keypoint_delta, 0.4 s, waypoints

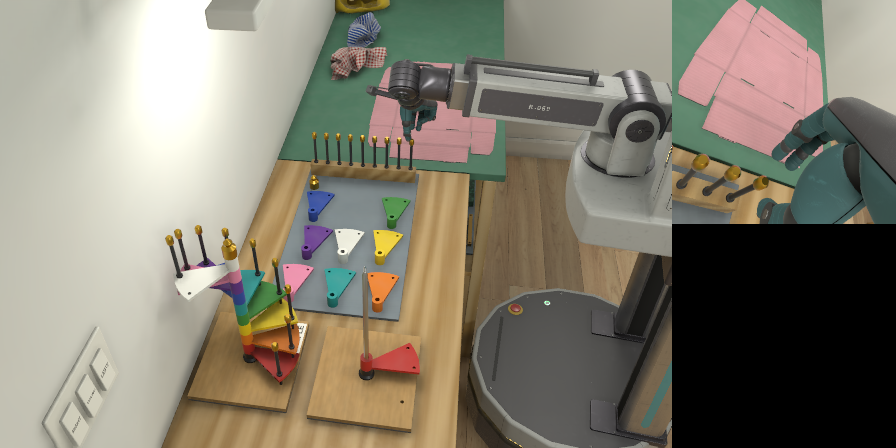R 153 975 1429, -1 100 -3, 43 3 90, 36, tips 14 22 122, 24 73 123, 6 73 123, -9 32 78, -18 32 70. Base. Camera 1966, -3 67 74, 100 4 0

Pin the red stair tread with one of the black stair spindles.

R500503501498499498502499506t500500500i500500500r500499499l500500500 B500500500
